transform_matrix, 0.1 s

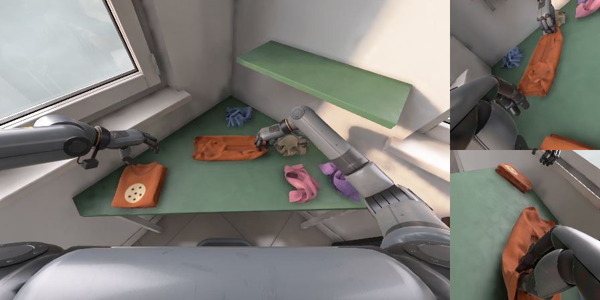R 541 -174 831, -1 12 -99, 5 99 12, 0, tips 16 40 124, 24 55 124, 6 54 126, -13 48 121. L 418 288 952, 0 -1 -100, -72 70 -1, 62, tips 17 -7 123, 27 -86 125, 6 -86 125, -16 -86 121. Base. Head 0 54. Camera 123 0 1401, 58 0 -81, 0 -100 0
right matrix: -0.999 0.046 -0.009 0.541 0.045 0.992 0.119 -0.174 0.015 0.118 -0.993 0.831; gripper: 0.000; thumb: 0.016 0.040 0.124; index: 0.024 0.055 0.124; middle: 0.006 0.054 0.126; ring: -0.013 0.048 0.121
left matrix: -0.698 -0.716 0.003 0.418 -0.716 0.698 -0.007 0.288 0.003 -0.007 -1.000 0.952; gripper: 0.062; thumb: 0.017 -0.007 0.123; index: 0.027 -0.086 0.125; middle: 0.006 -0.086 0.125; ring: -0.016 -0.086 0.121
base: 0.000 0.000 0.000
head: 0.000 0.949

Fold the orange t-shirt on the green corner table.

right matrix: -0.999 0.046 -0.010 0.533 0.045 0.995 0.084 -0.176 0.013 0.083 -0.996 0.828; thumb: 0.020 0.070 0.110; index: 0.023 0.041 0.118; middle: 0.006 0.042 0.120
